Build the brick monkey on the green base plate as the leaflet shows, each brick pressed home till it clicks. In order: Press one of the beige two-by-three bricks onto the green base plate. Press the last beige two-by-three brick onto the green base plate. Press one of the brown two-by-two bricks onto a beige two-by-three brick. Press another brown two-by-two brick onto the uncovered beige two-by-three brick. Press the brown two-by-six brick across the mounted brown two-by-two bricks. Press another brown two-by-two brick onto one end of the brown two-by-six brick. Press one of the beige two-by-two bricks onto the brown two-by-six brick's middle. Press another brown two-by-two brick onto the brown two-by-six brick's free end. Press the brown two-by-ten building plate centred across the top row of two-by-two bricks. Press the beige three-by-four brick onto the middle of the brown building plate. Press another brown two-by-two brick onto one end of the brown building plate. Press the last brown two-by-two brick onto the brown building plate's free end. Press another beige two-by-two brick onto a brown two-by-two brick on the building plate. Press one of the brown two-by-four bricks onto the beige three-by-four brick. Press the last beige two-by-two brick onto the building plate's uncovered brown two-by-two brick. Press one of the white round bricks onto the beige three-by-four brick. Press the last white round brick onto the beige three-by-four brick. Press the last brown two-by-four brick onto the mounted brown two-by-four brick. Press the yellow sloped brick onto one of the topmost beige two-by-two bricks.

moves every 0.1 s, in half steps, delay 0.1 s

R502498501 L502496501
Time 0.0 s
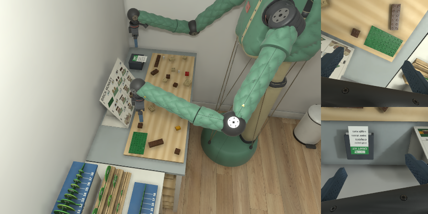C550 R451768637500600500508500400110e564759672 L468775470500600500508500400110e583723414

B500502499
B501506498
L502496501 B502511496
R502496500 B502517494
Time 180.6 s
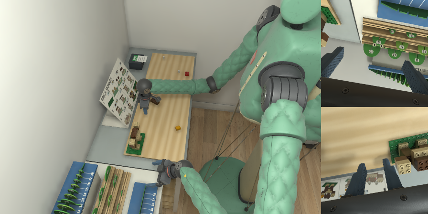C550 R476792492500600500487500401031e587779537 L483793383426564518476500403110e574705271

R549516607500498500500
R547514606
R547514606
R546514604
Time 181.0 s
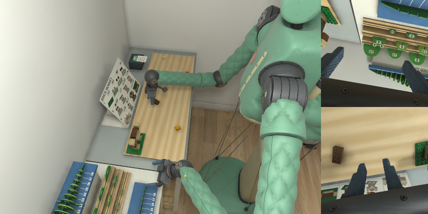C550 R486795514500600500488500401031e601780551 L483793384426564518476500403110e574705271

R547514606
R547514606
R547514606
R546514602
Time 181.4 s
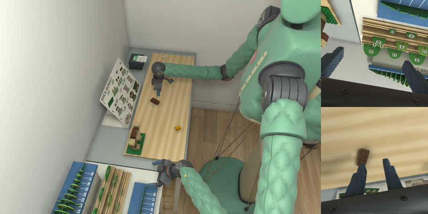C550 R496799536500600500488500401031e615778565 L483793384426564518476500403110e574705271

R546514604
R547514608500498500500
R545514604
R547514606
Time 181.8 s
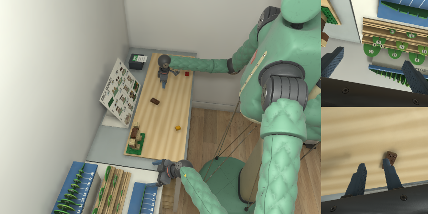C550 R505802558500600500488500401031e628773576 L483793384426564518476500403110e574705271

R547514606
R547514606
R546512604
R547514606
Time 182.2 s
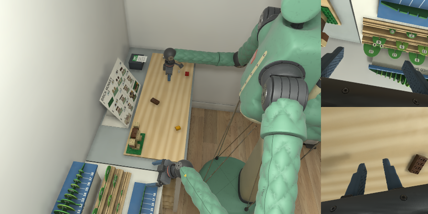C550 R515805580500600499489499401031e640767587 L483793384426564518476500403110e574705271

R547516606
R547514606
R546514604502498500500
R547514606
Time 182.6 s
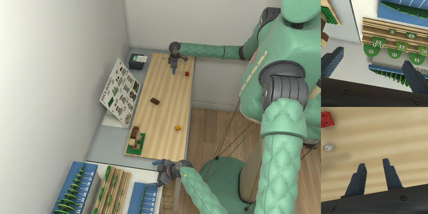C550 R524809601500600500489500401031e650760595 L483793384426564518476500403110e574705271

R547518606
R546528602
R537548582e516490506
R528564563
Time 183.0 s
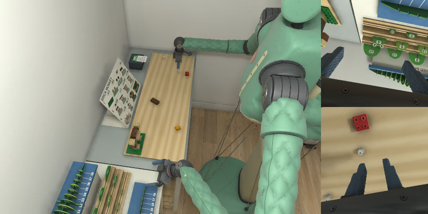C550 R533815622500600500489500401031e657754600 L483793384426564518476500403110e574705271

R516566533
R507552513
R502528501
R502508500
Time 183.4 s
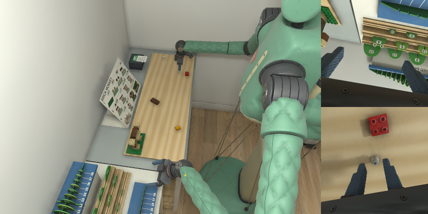C550 R535827627500600500489500401031e657756598 L483793384426564518476500403110e574705271

hold
hold
hold
hold
R500498498
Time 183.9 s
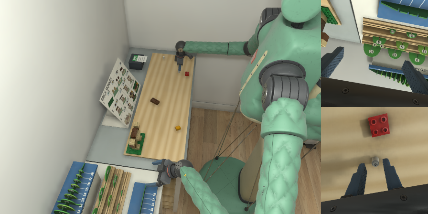C550 R535827626500600500489500401031e657756598 L483793384426564518476500403110e574705271

hold
hold
hold
R502512500
R502528500
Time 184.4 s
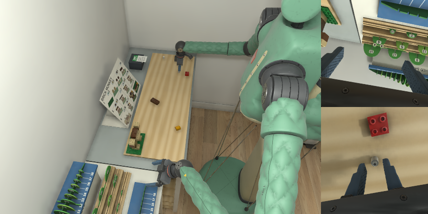C550 R535827626500600500489500401031e657756598 L483793384426564518476500403110e574705271

R502534500
R500528500
R500516500
R502504500
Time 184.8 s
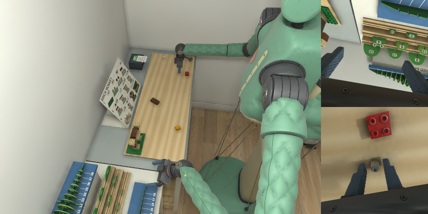C550 R535834626500600500489500401031e656758596 L483793384426564518476500403110e574705271

hold
R504498499500500500468
hold
hold
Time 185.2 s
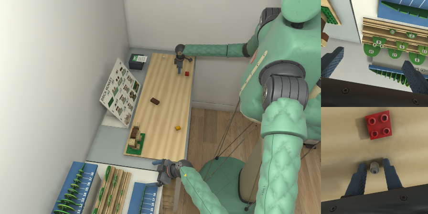C550 R535834626500600500489500401030e656758596 L483793384426564518476500403110e574705271

hold
R500494500
R499470494
R496446483
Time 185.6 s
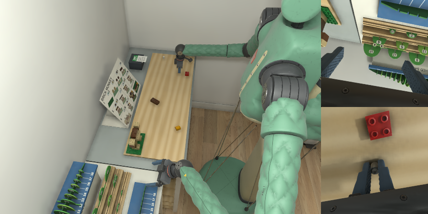C550 R535833626500600500489500401014e656757597 L483793384426564518476500403110e574705271

R484440452
R470448423
R461460402
R460472397
